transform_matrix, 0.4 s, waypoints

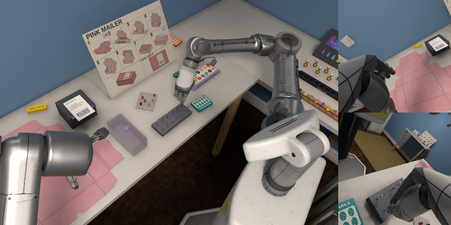R 487 -306 61, 3 9 -100, -24 97 8, 0, tips 17 43 134, 17 60 135, 7 47 72, -11 45 64. L 509 281 334, 0 0 -100, -100 0 0, 104, tips 9 10 133, 25 -112 135, 6 -113 135, -11 -113 131. Camera 143 417 977, 30 -54 -78, -82 -56 7
right matrix: -0.970 -0.239 0.033 0.487 -0.236 0.968 0.086 -0.306 -0.052 0.076 -0.996 0.061; gripper: 0.000; thumb: 0.017 0.043 0.134; index: 0.017 0.060 0.135; middle: 0.007 0.047 0.072; ring: -0.011 0.045 0.064
left matrix: 0.000 -1.000 -0.002 0.509 -1.000 0.000 0.002 0.281 -0.002 0.002 -1.000 0.334; gripper: 0.104; thumb: 0.009 0.010 0.133; index: 0.025 -0.112 0.135; middle: 0.006 -0.113 0.135; ring: -0.011 -0.113 0.131

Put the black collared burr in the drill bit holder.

right matrix: -0.999 0.025 0.048 0.489 0.028 0.996 0.082 -0.353 -0.046 0.084 -0.995 0.095; thumb: 0.018 0.047 0.133; index: 0.018 0.058 0.134; middle: 0.007 0.047 0.073; ring: -0.011 0.045 0.065
left matrix: 0.001 -1.000 0.000 0.509 -1.000 -0.001 0.001 0.281 -0.001 0.000 -1.000 0.334
